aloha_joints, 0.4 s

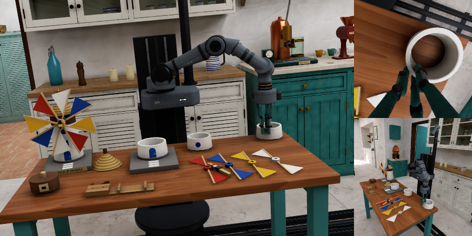R joints -7 -64 59 68 -17 62 -5, 369 463 48, 0 0 -100, -87 50 0, 16. Torso joints 691. Base. Camera 2079 -60 583, -97 6 -24, 9 99 -9
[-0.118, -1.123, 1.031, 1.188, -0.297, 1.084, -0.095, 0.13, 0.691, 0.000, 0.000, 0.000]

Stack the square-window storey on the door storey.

[-0.067, -1.164, 0.945, 1.253, -0.304, 1.102, -0.074, 0.08, 0.691, 0.000, 0.000, 0.000]
